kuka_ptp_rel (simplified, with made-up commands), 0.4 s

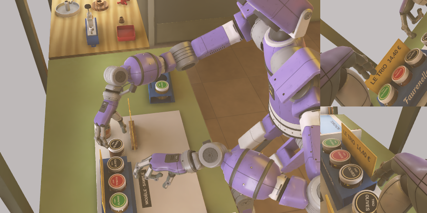R joints 80 4 -36 52 60 -68 -9, 626 48 108, -23 30 -93, 78 63 0, 74, tips 15 3 124, 24 92 126, 6 91 125, -10 40 66. L joints 53 75 -42 124 29 -42 40, 520 277 169, 42 7 -91, -86 35 -37, 76, tips 15 -1 125, 24 -92 125, 6 -93 126, -10 -40 66. Torso joints 457. Base. Camera 584 834 1069, -11 -69 -72, -99 15 1

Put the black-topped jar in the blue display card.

R: PTP_REL {A1 -0.97, A2 -1.66, A3 0.04, A4 -4.68, A5 0.04, A6 3.34, A7 -3.57}
R: GRIP(72.2)
R: SET_thumb({thumb_x 0.2, thumb_y -0.6, thumb_z 0.2})
R: SET_index({index_x -0.1, index_y -1.0, index_z 0.0})
R: SET_middle({middle_x -0.1, middle_y 0.0, middle_z -0.2})
R: SET_ring({ring_x 1.0, ring_y 0.0, ring_z 0.1})
L: GRIP(76.3)
